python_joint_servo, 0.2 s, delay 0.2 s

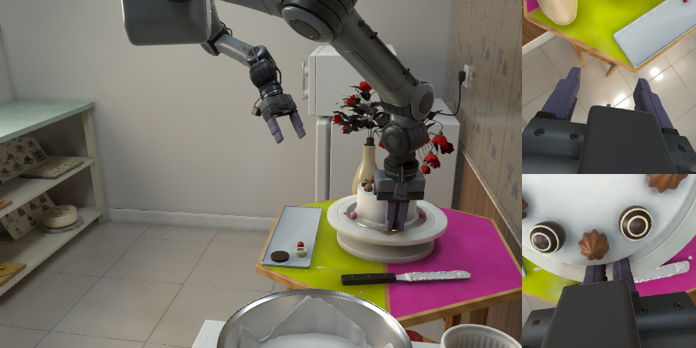R joints 76 46 -117 82 -46 2 42, 480 -313 89, 2 16 -99, 99 -10 0, 13. L joints 6 60 -52 132 -30 -35 50, 299 110 183, 32 -53 -78, -85 -52 0, 70. Torso joints 642. Base. Camera 150 -1261 553, 4 94 -33, 100 -5 -3
right.servo_j([1.327, 0.809, -2.044, 1.424, -0.801, 0.041, 0.732])
right.gripper.move(0.013)
left.servo_j([0.107, 1.046, -0.907, 2.309, -0.526, -0.614, 0.865])
left.gripper.move(0.070)
torso.move(0.642)
base.move(0.000, 0.000, 0.000)

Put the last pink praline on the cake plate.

right.servo_j([1.327, 0.811, -2.044, 1.427, -0.800, 0.038, 0.733])
right.gripper.move(0.045)
